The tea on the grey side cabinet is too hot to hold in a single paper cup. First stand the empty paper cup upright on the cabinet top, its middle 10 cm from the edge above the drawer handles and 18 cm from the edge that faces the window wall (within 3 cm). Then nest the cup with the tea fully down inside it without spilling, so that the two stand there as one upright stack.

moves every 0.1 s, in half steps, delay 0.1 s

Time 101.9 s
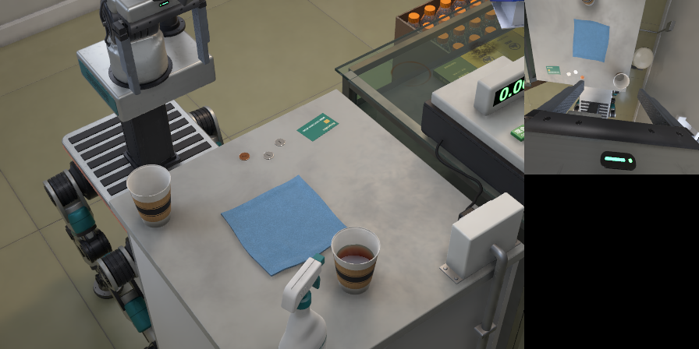C545 R446725537500600500417500445128e423688615

hold
R496510501
R490524502
R478552502
R466580504
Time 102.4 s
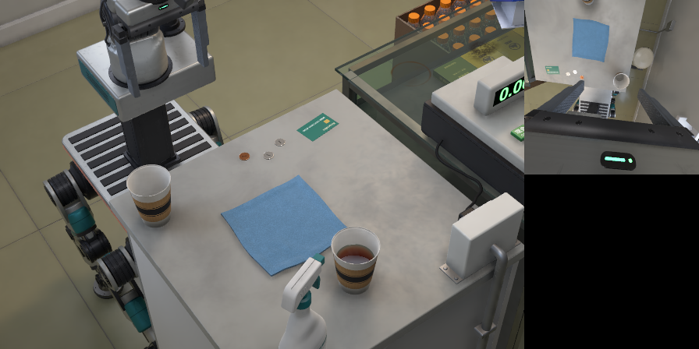C545 R445728537500600500417500445128e422687617

R456606503
R450620506
R448626507
R448628507
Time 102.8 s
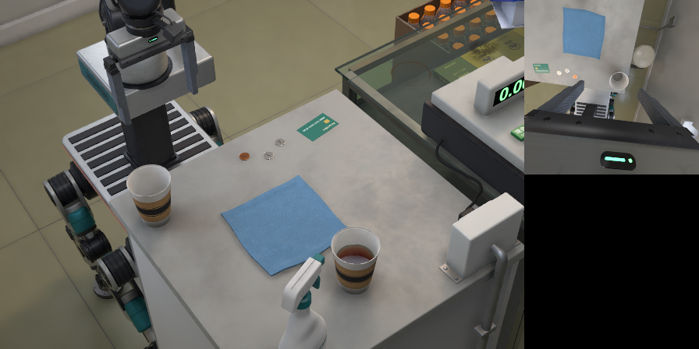C545 R437748538500600500417500445128e418684624

R448630505
R452630504
R458628505
R466626504
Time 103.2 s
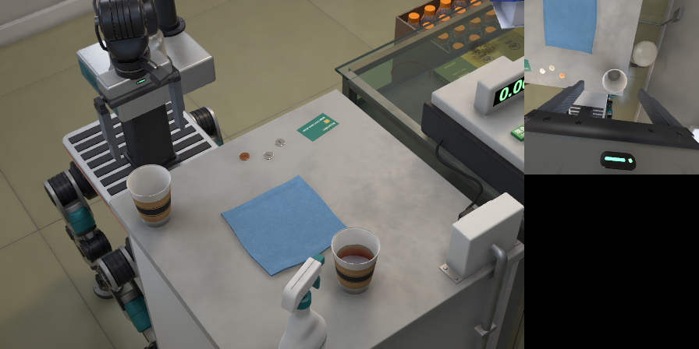C545 R429768539500600500417500445128e416683625

R476608502
R486582500
R494550501
R498524500
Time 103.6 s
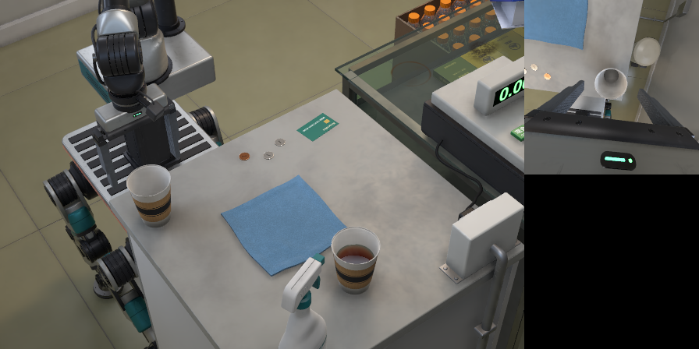C545 R425786539500600500417500445128e416684622

hold
hold
hold
R500516502
R502530502
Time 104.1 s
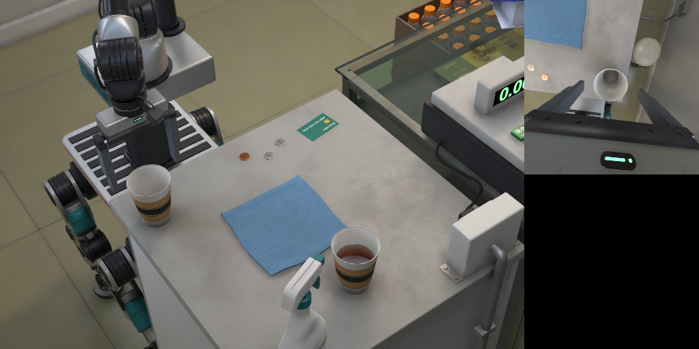C545 R425787539500600500417500445128e416684621

R502544502
R502544500
R502532500
hold
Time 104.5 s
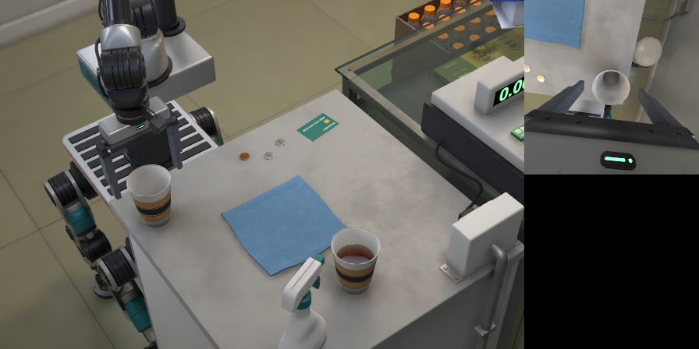C545 R426794540500600500417500445128e417685618

hold
R500500500
hold
R500500500500500500460
R500500500500500500460
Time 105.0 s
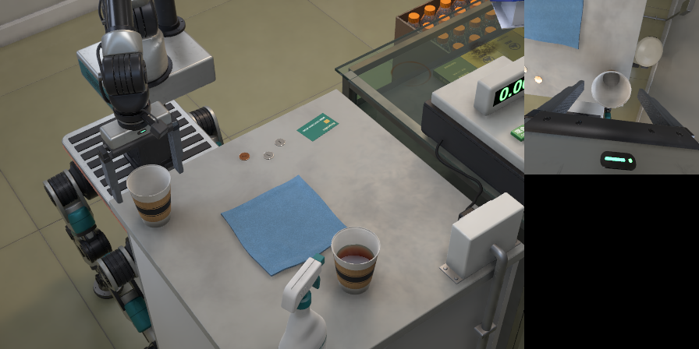C545 R426795540500600500417500445128e417686618

R500500500500500500460
R500500500500500500477
hold
R500500500
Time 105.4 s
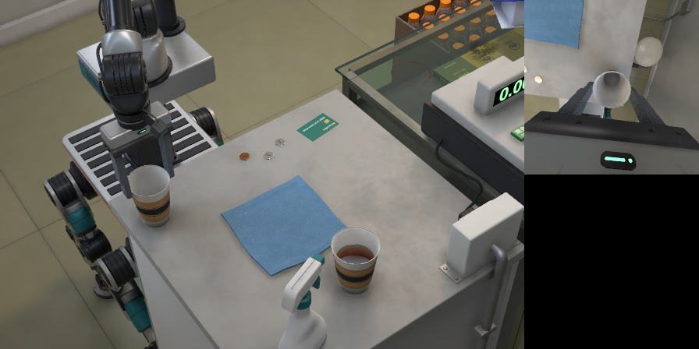C545 R426795540500600500417500445083e417686618

hold
hold
hold
hold
R500486500
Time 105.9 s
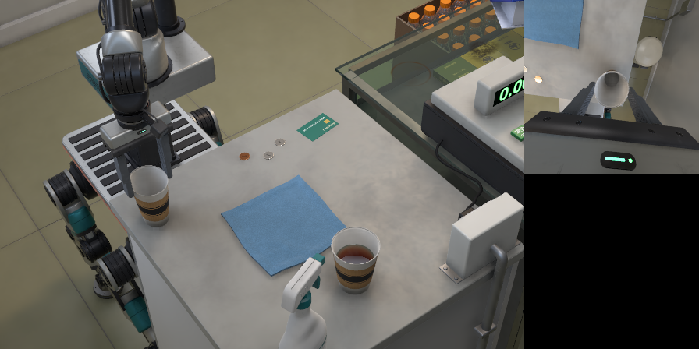C545 R426795540500600500417500445077e417686618

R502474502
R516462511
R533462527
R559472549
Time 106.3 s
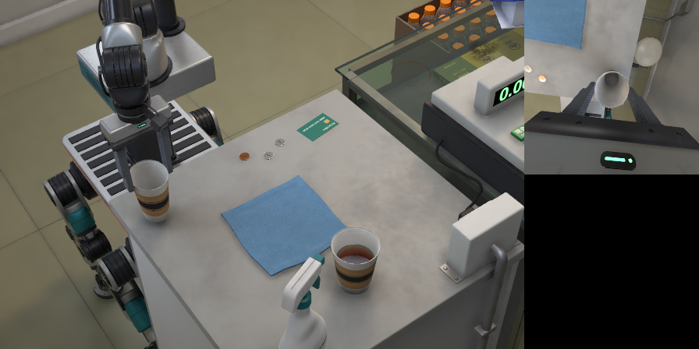C545 R427791540500600500417500445077e417685620

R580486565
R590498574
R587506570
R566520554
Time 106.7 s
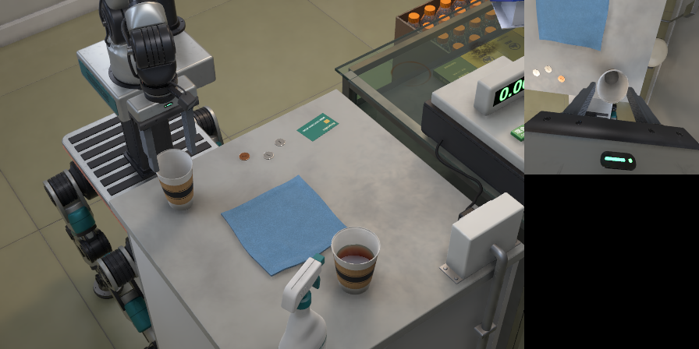C545 R442789553500600500417500445075e417682629

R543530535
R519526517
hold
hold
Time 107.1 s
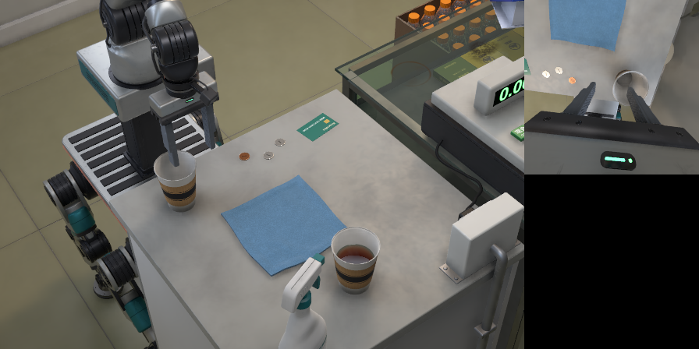C545 R448793557500600500417500445075e418682630

hold
R498484498500500500540
R493470493500500500540
R474464478500500500540
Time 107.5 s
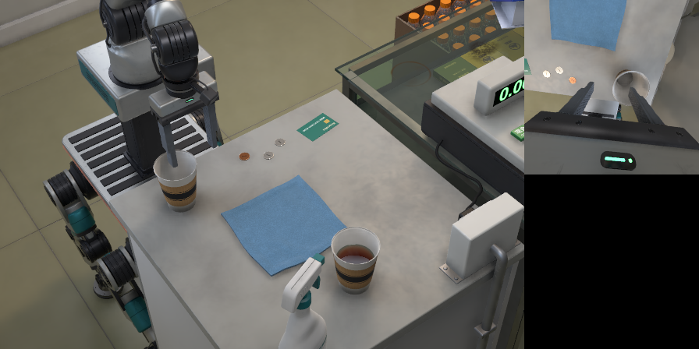C545 R447791557500600500417500445105e418682631

R457470465500500500523
R451484460
R459496464
R474502478
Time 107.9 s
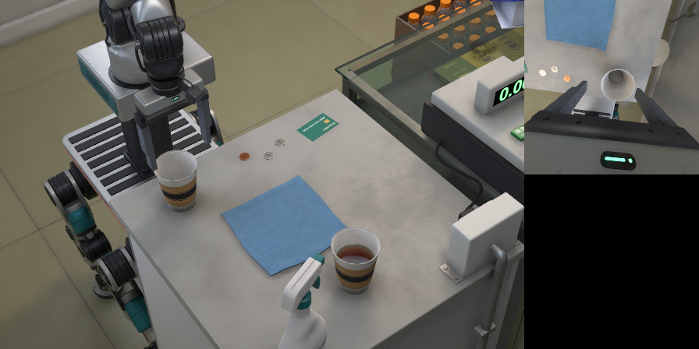C545 R441787552500600500417500445123e417682630

hold
hold
hold
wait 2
R500516500
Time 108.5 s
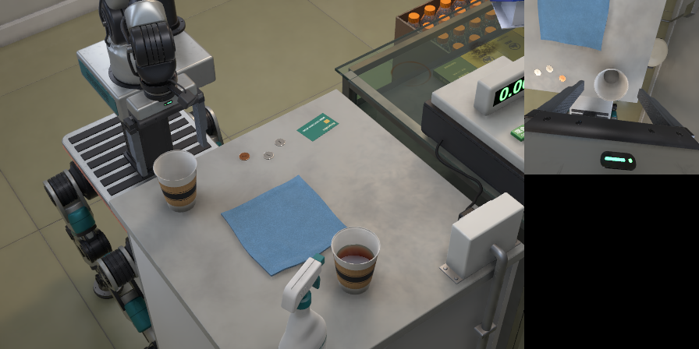C545 R438787550500600500417500445128e417682628

R500532500
R500544500
R502542500
R500530502
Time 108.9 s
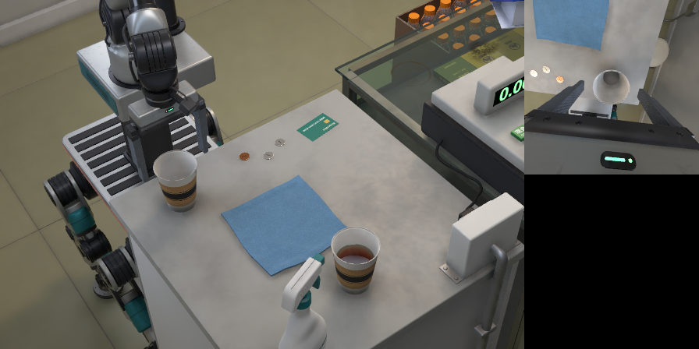C545 R438793550500600500417500445128e418683626

hold
R500504500
hold
hold
R500500500500500500460
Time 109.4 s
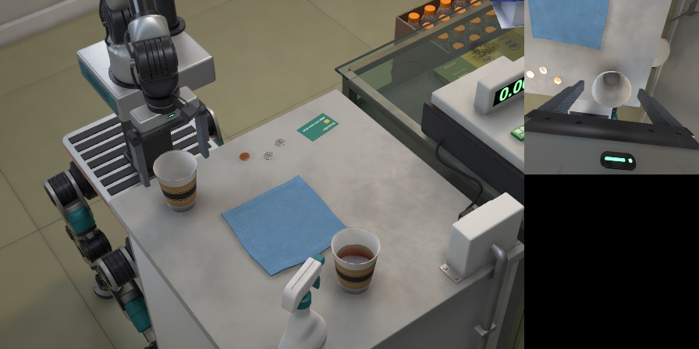C545 R439795550500600500417500445128e418683625

R500500500500500500460
R500500500500500500460
R500500500500500500470
hold
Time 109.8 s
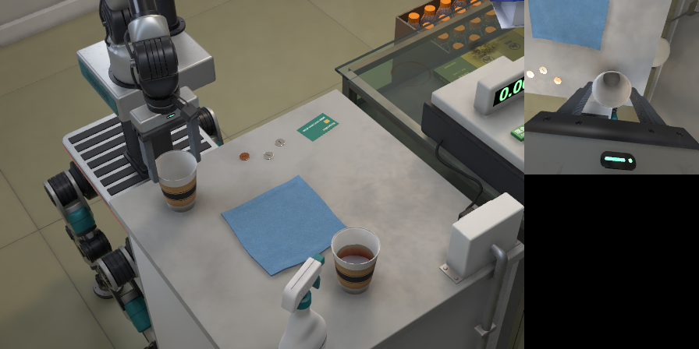C545 R439795550500600500417500445086e418683625

hold
hold
hold
hold
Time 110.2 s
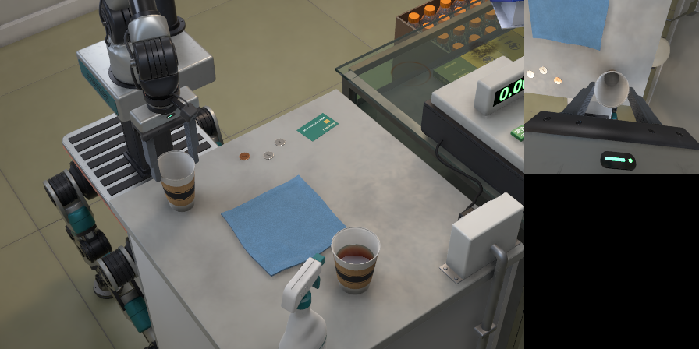C545 R439795550500600500417500445076e418683625

hold
R500490500
R502478502
R510464509
R521460519
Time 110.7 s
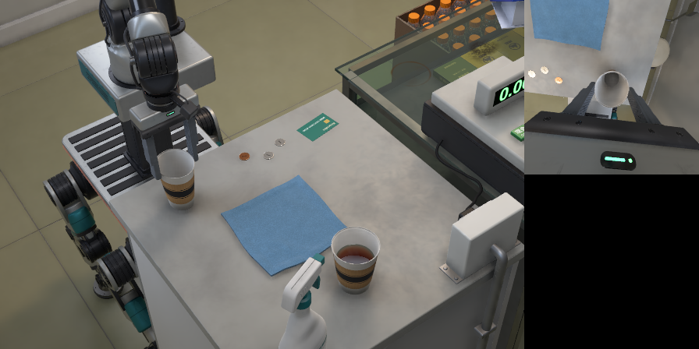C545 R439793550500600500417500445076e418683626

R538474532
R549494540
R543518535
R528532522
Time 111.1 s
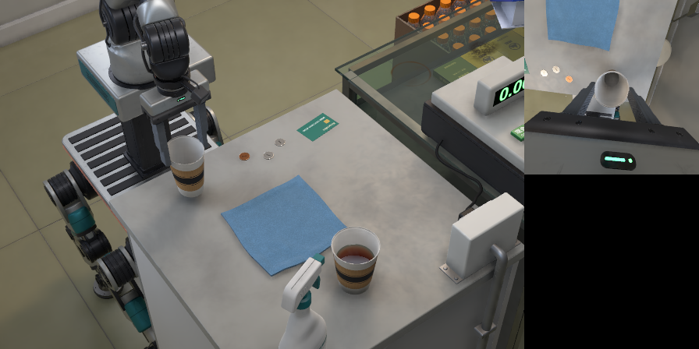C545 R445789555500600500417500445076e418682630

R512534510
R505528503
R500518502
hold
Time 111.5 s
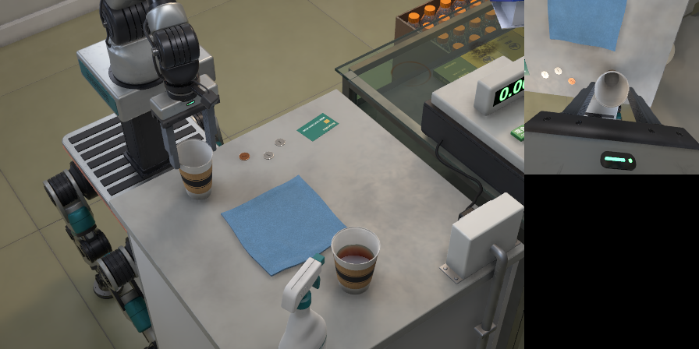C545 R448795557500600500417500445076e419682629

hold
R500500500
hold
R500500500500500500540
R500500500500500500540
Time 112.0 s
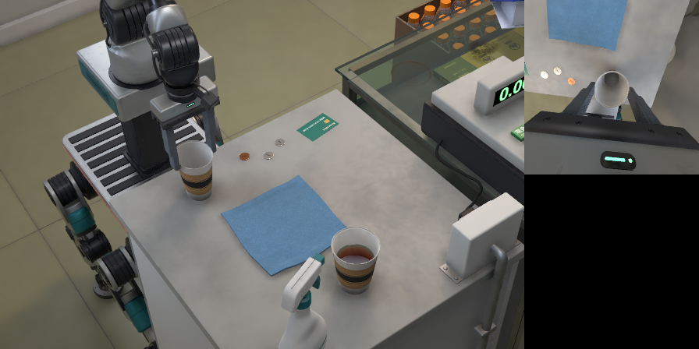C545 R448795557500600500417500445080e419682629

R500500500500500500537
hold
hold
hold
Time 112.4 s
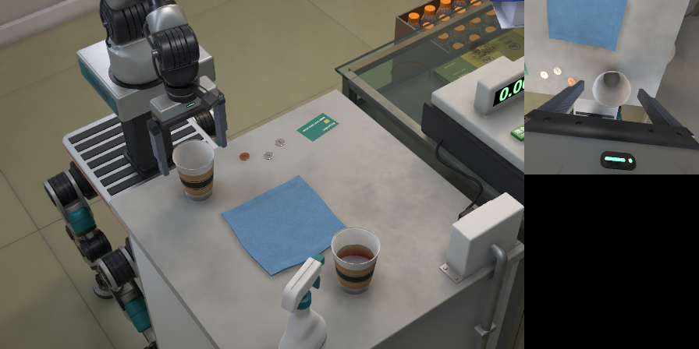C545 R448795557500600500417500445128e419682629

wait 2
R500484500
R502468500
R509442492
R520430484
R546442462493500495500
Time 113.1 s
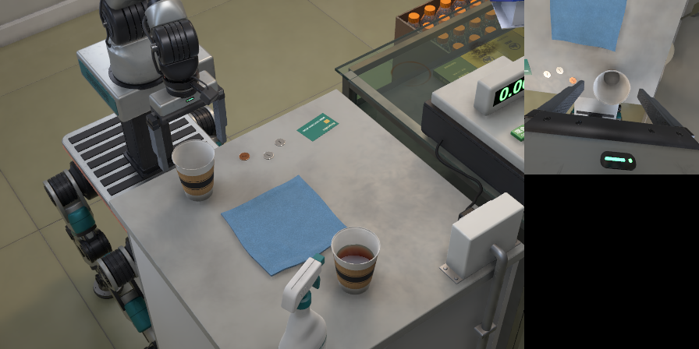C545 R448791557500600500417500445128e418682631

R571466441488498492500
R592490423484498489500
R605502413484498487500
R610506410482498487500
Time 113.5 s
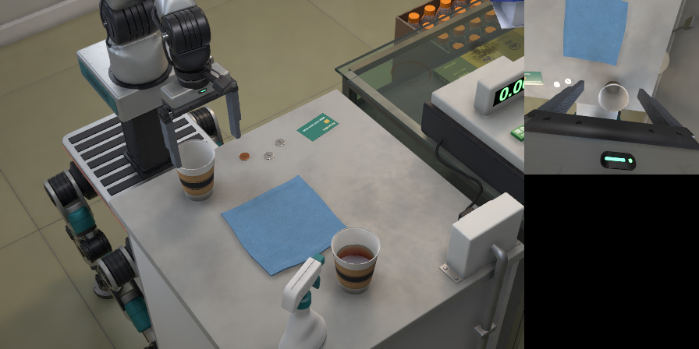C545 R460783546504600493417500444128e423684625

R612506408482498487500
R612506408482498487500
R612504406482498487500
R612506408482498487500
